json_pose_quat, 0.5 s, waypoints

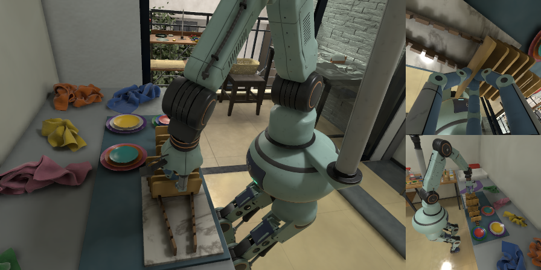R 354 175 123, 0 -28 -96, -1 -96 28, 1, tips 0 -11 147, 6 5 146, -5 5 146. Base. Camera 440 627 548, -24 -81 -53, -97 23 9
{"arm": {"position": [0.354, 0.175, 0.123], "rotation": [0.140, 0.990, -0.003, 0.001], "gripper": 0.001, "thumb": [0.000, -0.011, 0.147], "index": [0.006, 0.005, 0.146], "middle": [-0.005, 0.005, 0.146]}, "base": [0.000, 0.000, 0.000]}

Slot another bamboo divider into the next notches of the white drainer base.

{"arm": {"position": [0.354, 0.172, 0.112], "gripper": 0.007, "thumb": [0.000, 0.005, 0.137], "index": [-0.012, -0.007, 0.132], "middle": [0.013, -0.008, 0.132]}}
